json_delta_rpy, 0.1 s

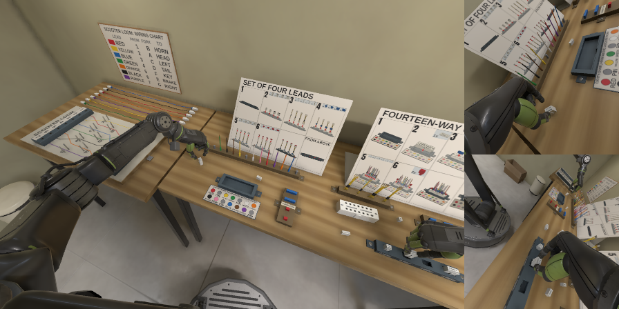R 291 -491 850, 1 1 -100, 30 95 2, 5, tips 15 32 124, 16 60 125, 7 44 66, -10 42 58, -21 41 53. L 582 190 854, -1 0 -100, -53 85 0, 13, tips 15 -27 125, 15 -66 125, 7 -44 74, -10 -40 66, -21 -39 60. Base. Head 6 49. Camera 100 6 1427, 66 7 -75, 10 -99 0

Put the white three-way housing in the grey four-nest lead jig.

{"right": {"position": {"x": 0.1, "y": -0.3, "z": -1.7}, "grip": 0.00}}
